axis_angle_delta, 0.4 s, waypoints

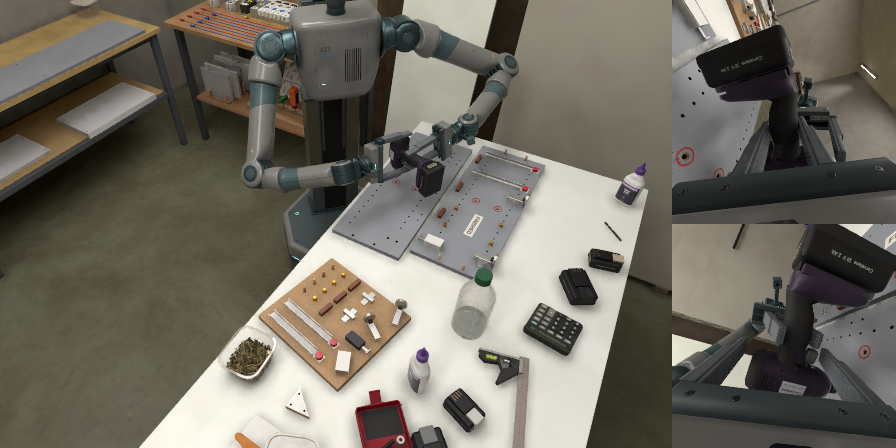R 446 153 976, -34 94 -9, 20 -2 -98, 122. L 481 154 967, 35 -93 -16, -5 -19 98, 45. Base. Camera 1696 -346 1971, -69 13 -71, 21 98 -2

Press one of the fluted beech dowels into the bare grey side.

right position: 3.1 -8.9 0.9; rotation: 0.91 -0.02 -0.42 0.3
left position: 0.0 0.0 0.2; rotation: -0.50 -0.87 0.00 0.4; gripper: 4.0
base: 0.0 0.0 0.0
